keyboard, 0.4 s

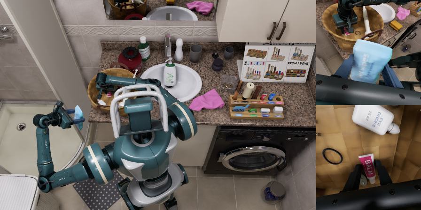R -337 1428 1020, 3 97 25, -99 0 12, 36. L -439 1240 736, 60 62 50, 64 0 -77, 61. Base. Camera 2327, -2 84 54, 100 2 0

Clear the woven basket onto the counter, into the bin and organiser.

R> x12 L> x2
